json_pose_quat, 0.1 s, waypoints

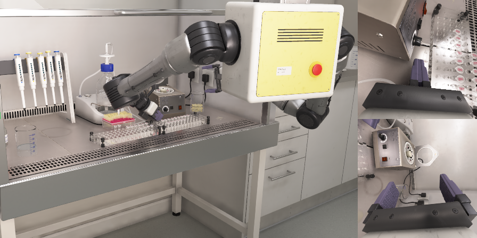R 618 -71 195, 74 65 -18, 13 12 98, 94. L 638 150 30, 21 -72 -66, -96 -29 1, 0. Base. Camera -1080 781 550, 89 -37 -28, -38 -92 3
{"right": {"position": [0.618, -0.071, 0.195], "rotation": [0.263, 0.315, 0.700, 0.584], "gripper": 0.094}, "left": {"position": [0.638, 0.150, 0.030], "rotation": [0.250, 0.731, -0.542, 0.331], "gripper": 0.000}, "base": [0.000, 0.000, 0.000]}

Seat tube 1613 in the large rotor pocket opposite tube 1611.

{"right": {"position": [0.619, -0.071, 0.194], "rotation": [0.264, 0.314, 0.698, 0.587]}, "left": {"position": [0.635, 0.130, 0.040], "rotation": [0.269, 0.704, -0.566, 0.334]}}
